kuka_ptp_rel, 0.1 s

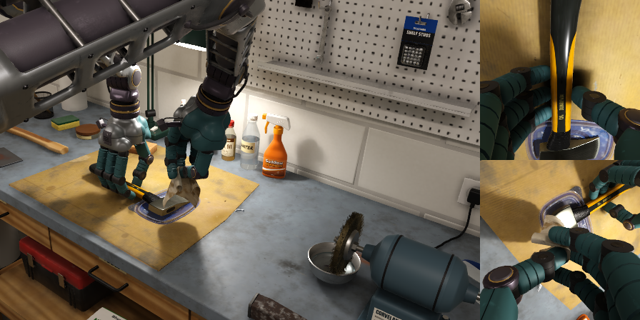R joints 5 65 20 72 -23 42 -45, 848 65 175, 8 40 -91, 43 82 39, 0, tips 0 -4 227, 37 -4 228, 0 21 237, -37 -2 228. L joints -3 75 -32 57 14 49 166, 860 301 37, 0 0 -100, 100 0 0, 28, tips 0 32 231, 37 -25 234, 0 -25 234, -37 -25 234. Torso joints 304. Camera -5 -649 755, 76 48 -44, 56 -83 6

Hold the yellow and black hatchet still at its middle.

R: PTP_REL {A1 0.59, A2 1.90, A3 2.09, A4 -2.42, A5 -0.10, A6 1.27, A7 -4.30}
L: GRIP(13.6)
